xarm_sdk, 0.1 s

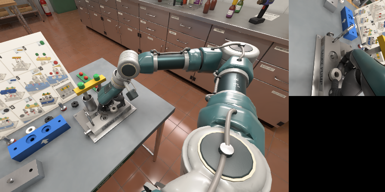R 422 -210 893, 1 -12 -99, 50 86 -10, 15, tips 17 25 107, 17 67 108, 6 45 63, -10 43 56, -22 42 51. Base. Head -47 49. Camera 106 -62 1346, 45 -48 -75, -73 -69 0
arm.set_servo_cartesian([422.1, -210.4, 892.9, -174.1, 3.9, 150.2])
arm.set_gripper_position(135)
arm.move_thumb(16.6, 25.4, 106.8)
arm.move_index(17.3, 66.5, 108.4)
arm.move_middle(6.2, 44.6, 62.6)
arm.move_ring(-10.1, 43.1, 55.8)
arm.move_little(-21.8, 41.8, 51.0)
base.move(0.0, 0.0, 0.0)
head.move(-46.7, 48.5)

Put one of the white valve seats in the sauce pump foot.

arm.set_servo_cartesian([421.8, -210.2, 896.3, -174.1, 3.8, 150.2])
arm.set_gripper_position(5)
arm.move_thumb(16.4, 29.0, 104.0)
arm.move_index(18.5, 59.3, 105.8)
arm.move_middle(6.2, 44.5, 63.1)
arm.move_ring(-10.4, 42.6, 55.9)
arm.move_little(-21.4, 41.8, 51.1)
